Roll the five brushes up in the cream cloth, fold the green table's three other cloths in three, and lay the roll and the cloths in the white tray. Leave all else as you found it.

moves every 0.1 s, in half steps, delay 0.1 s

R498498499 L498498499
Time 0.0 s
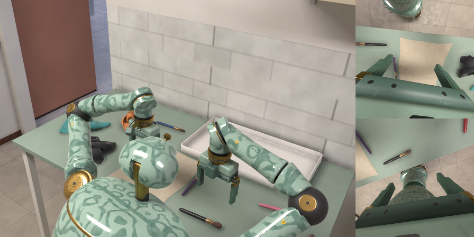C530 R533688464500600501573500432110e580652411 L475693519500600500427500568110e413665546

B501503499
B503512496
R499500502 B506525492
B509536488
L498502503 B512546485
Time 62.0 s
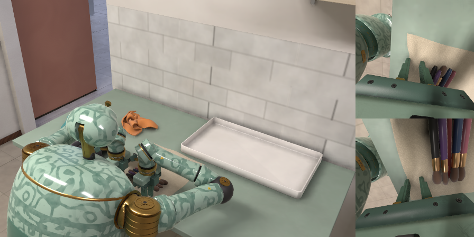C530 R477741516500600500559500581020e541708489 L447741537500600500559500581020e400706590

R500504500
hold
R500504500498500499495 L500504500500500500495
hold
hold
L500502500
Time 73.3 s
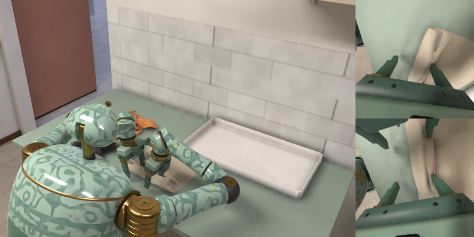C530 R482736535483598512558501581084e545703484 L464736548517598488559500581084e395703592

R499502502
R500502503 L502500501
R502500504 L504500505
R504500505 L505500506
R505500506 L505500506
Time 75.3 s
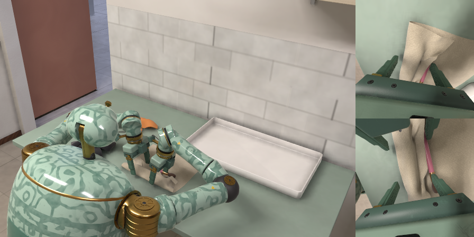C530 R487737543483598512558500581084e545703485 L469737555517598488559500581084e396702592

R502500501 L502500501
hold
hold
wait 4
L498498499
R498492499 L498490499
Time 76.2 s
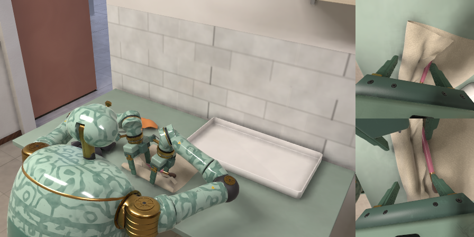C530 R487737543483598512558500581084e545703485 L469737555517598488559500581084e396702592

R498484499 L498480499
R501478498501502498500 L497476500
R505476496500502497478 L496476505500500500478
R520482490495500494500 L489482522502498507500
R539490482491500488472 L481490538508500513465
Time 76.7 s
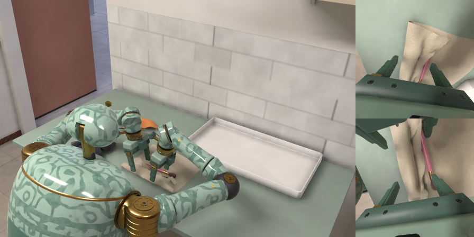C530 R488733543484598512559500581076e545700485 L469733556517598488559500581082e396700592

R552494477488500483500 L477494550512500517500
R555496476486500482494 L475496554514500518495
R544498481489500484500 L479496544511500516500
R531498486491500488500 L486496529509500512500
R516498492 L494498515
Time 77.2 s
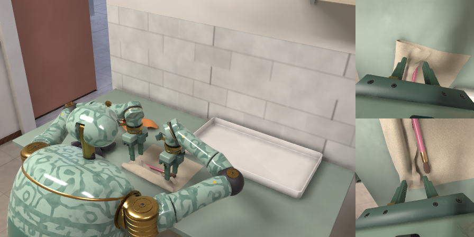C530 R500731538497600502559500581042e547691481 L463731568503600497559501581043e394691592

R505498496
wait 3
L498498499
hold
R497498500
hold
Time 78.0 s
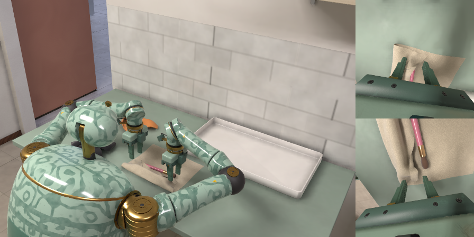C530 R502731537500600500559500581042e547690481 L462731570500600500559500581043e394689592

hold
hold
R500506500 L504506501
R502514501501500498497 L509514504
R503520502 L512522507502500501500
R502524501 L512526507
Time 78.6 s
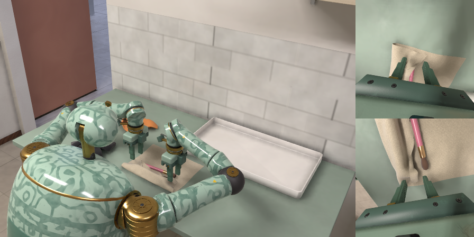C530 R502733537500600500559500581039e547691481 L464733571500600500559500581043e395690592

R502522501 L508522506
R500518500 L503518502
R498514499 L500516500
R500512497 L498514499
R500510497 L498510499
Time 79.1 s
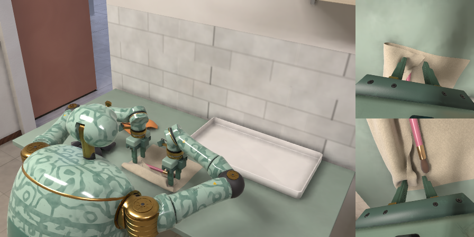C530 R503739538500600500559500581039e547694481 L466739572499600500559500581043e396693592

R498508499 L498506499
L498504499
R500502500
hold
hold
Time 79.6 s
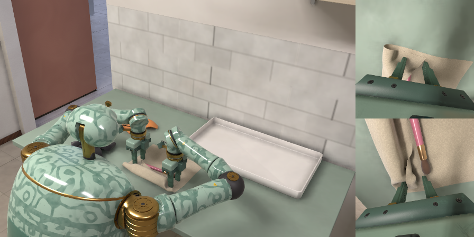C530 R503741537500600500559500581039e548696480 L465741572500600500559500581042e396695592

hold
R498498499500500500494 L500500500500500500495
hold
hold
hold
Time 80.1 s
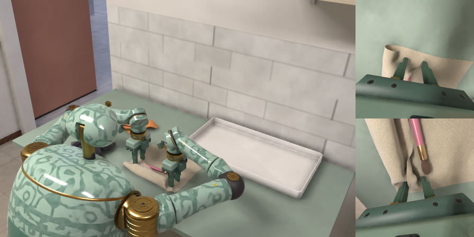C530 R503741537500600500559500581033e548696480 L466741572500600500559500581038e396695592

R500498500500500500494 L500498497500500500493
hold
hold
R498500499500500500495 L500500500500500500494
hold
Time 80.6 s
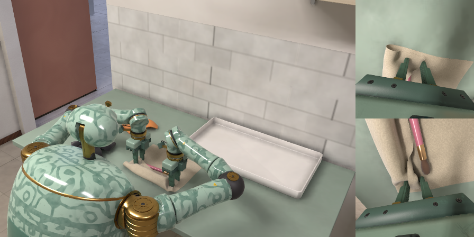C530 R503741538500600500559500581027e548696481 L466741572500600500559500581031e396695592

hold
R498498499500500500494 L498498499501500498494
hold
L498498499500500500500
hold
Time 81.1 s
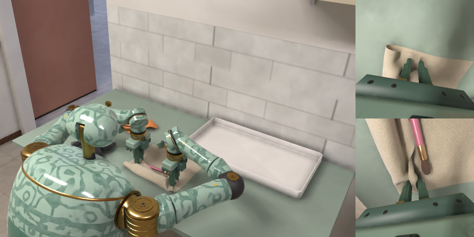C530 R503741538500600500559500581016e547696481 L466741572500600500559500581019e396695592

R501500498500500500495 L500500500500500500493
hold
hold
L498498499
R498500499501500498496 L498498499500500500496
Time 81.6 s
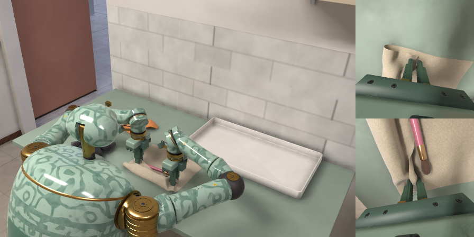C530 R503741537500600500559500581011e548696480 L466741572500600500559500581012e396695592

hold
hold
R500498500
R500498500500500500495 L498500499500500500495
hold
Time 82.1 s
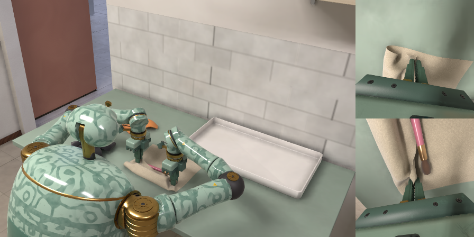C530 R503741537501600500559499581004e548695481 L465741572500600500559500581006e396695592

L500504500
hold
hold
R500494500499500502500 L498498499
R500488500498500503500 L498492499499500502500
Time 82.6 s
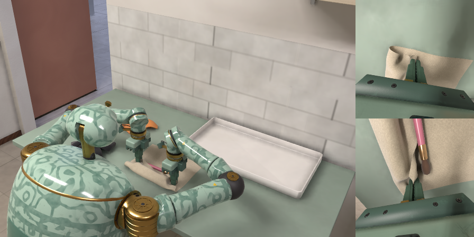C530 R503740537501600500559499581002e547695481 L465740572500600500559500581002e396694592

R500480500495498504500 L497484498495500504500
R502474501491498506500 L497478498494500505500
R503472502490500507500 L497474498491500506500
R504474505490500507500 L498474499490500507500
R505474506488500509500 L502474501487500510500
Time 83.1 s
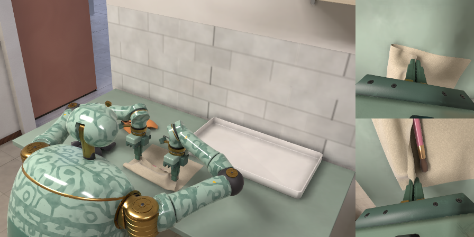C530 R503735538496600494558507581002e547692482 L465736572496600495559506581002e397692592

R506474509487500510500 L502474504487500510500
R506480509488500509500 L502478501488500509500
R504484508491500506500 L502484501491500506500
L500492500
R501496498499500502500 L498496499497500500500
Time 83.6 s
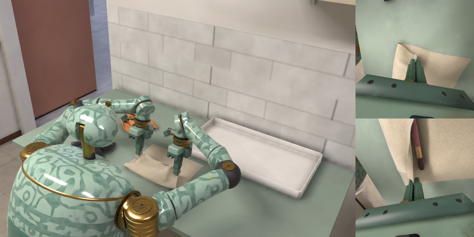C530 R505729540488598484557520580002e544688485 L465730572488598484558520579002e400687590

hold
hold
hold
R504500505496502502500 L502500504498500503500
R509502514495502504500 L506500509494500505500
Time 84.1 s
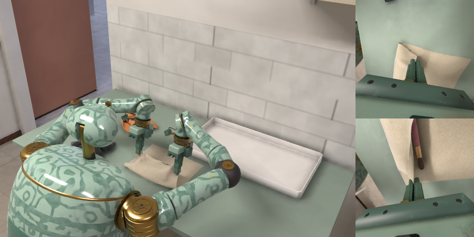C530 R505729540488598483557521579002e544687485 L465730572488598483558521579002e400687590

R514504521492500507500 L510502513492500507500
R516504522490500507500 L512504517492500507500
R516506522491502506500 L512506517491500506500
R516510522492500507500 L511508516491500506500
R516514522492500507500 L509514514492500507500
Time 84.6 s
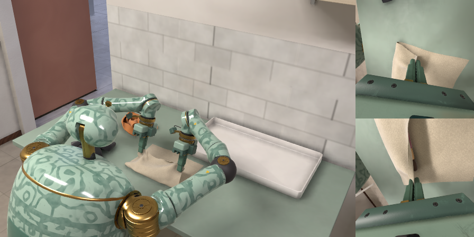C530 R509730546482595475557531576002e541686490 L468731576482595476556530577002e405686589

R514516518492500504500 L509518512492500507500
R507516510495500504500 L507518508494500505500
R502516504 L502518504
R500518500 L498516499
R498516499 L498514496
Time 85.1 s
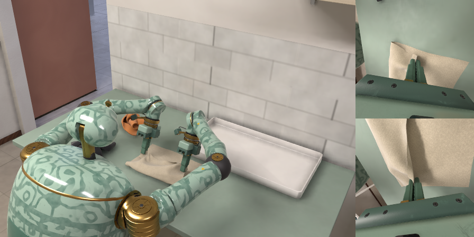C530 R512735550478593470555538575002e538688495 L470736579477593470555538575002e410688587

R498512499 L496512495
R498508499 L496508495
R498504499
L498500499
hold
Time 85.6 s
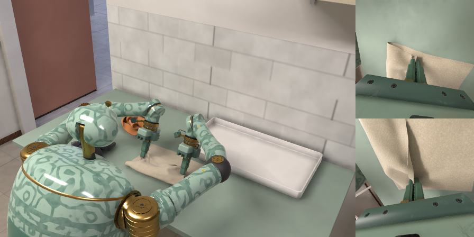C530 R512738550478593470555537575002e538690495 L470739579477593470555537575002e409690588

hold
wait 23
R500498500500500500510 L500498500500500500510
R502496501500500500512 L500496500500498500513
R503494502 L502494501
R505490504500498500507 L504490505500500497507
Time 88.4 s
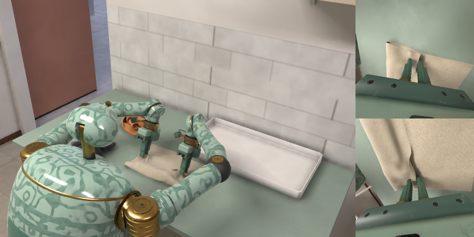C530 R512738550478593470555537575014e538690495 L470738579478593470554537575015e409690588

R507478508502498497500 L507478508504500495500
R506470512508500493515 L508468509509500494515
R498470509513502492500 L508470503510500493500
R490476503518502493519 L505476494510500487519
R476482499521500496500 L504482475512500481500
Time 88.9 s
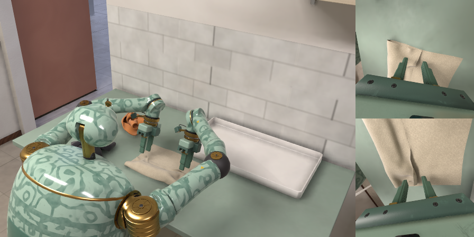C530 R513733552481595475556531577036e537686495 L472733581482595475556531577037e409686587

R456484495524500498514 L503484460512498477513
R447488491527502498500 L502486451509498474500
R446490489526504499511 L499490447506498475512
R444494488524502501500 L499494444507498478500
R444496488523502502505 L499496444507498478504
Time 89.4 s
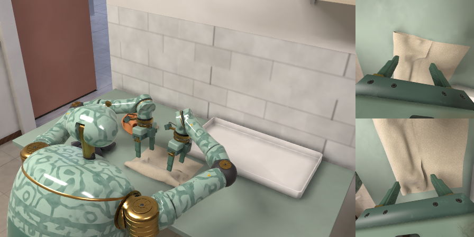C530 R502729551484599497558512581080e543690488 L473729570503599484559511580081e401691591

R456496489519502502500 L498498456503498482500
R469498492512502501500 L499498472501500488500
R484500495 L499498484
R494498498502500501500
L498500499500500500500
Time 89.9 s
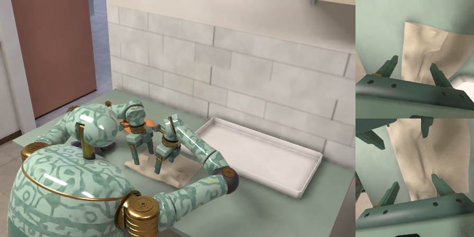C530 R492729549483598512559500581085e544695487 L472728560517598488559500581085e397695592

hold
R501500498
R500508497 L498508499
R497518498500498500497 L498518499
R497528498 L497528498
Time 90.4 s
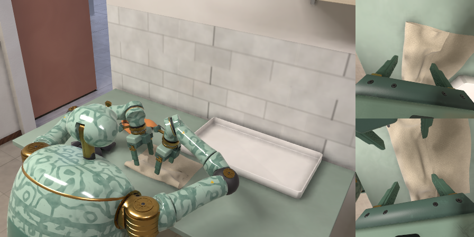C530 R492730549483598512559500581085e544696486 L472730560517598488559500581085e397696592

R498534496 L498532496
R498530496 L498530496
R500526497 L498526499
R498520499 L498520499
R498516499 L498516499
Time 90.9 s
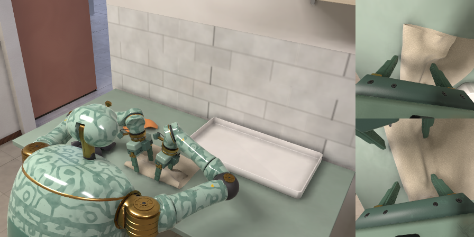C530 R492738548483598512558500581082e544701486 L472738560517598488559500581085e396701592

R500510500 L498510499
hold
L500500500
hold
hold
